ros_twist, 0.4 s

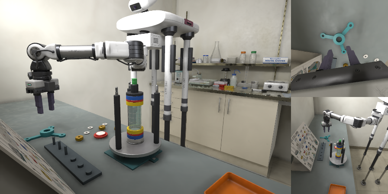R 815 6 114, 1 0 -100, -94 -34 -1, 41. Base. Camera 1077 737 302, -76 -61 -20, -63 78 0

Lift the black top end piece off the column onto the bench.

twist: {linear: {x: -0.042, y: 0.113, z: 0.228}, angular: {x: -0.02, y: 0.01, z: 0.06}}
gripper: {position: 0.040}
cmd_vel: {linear: {x: 0.000, y: 0.000}, angular: {z: 0.000}}
